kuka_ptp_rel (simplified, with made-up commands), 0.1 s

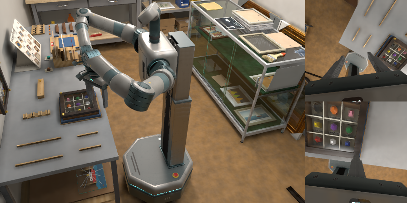R joints 105 41 -111 133 91 -74 90, 440 -173 86, 0 0 -100, 1 -100 0, 0. L joints 129 55 -104 127 118 -91 110, 435 266 284, 0 0 -100, 64 -77 0, 90. Torso joints 721. Base. Camera 503 1410 1190, -24 -74 -63, -96 29 2

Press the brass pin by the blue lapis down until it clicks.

R: PTP_REL {A1 -0.40, A2 -0.06, A3 -0.18, A4 -0.11, A5 -0.48, A6 0.15, A7 0.06}
L: PTP_REL {A1 -0.03, A2 -0.04, A3 -0.01, A4 -0.09, A5 -0.01, A6 -0.01, A7 -0.05}
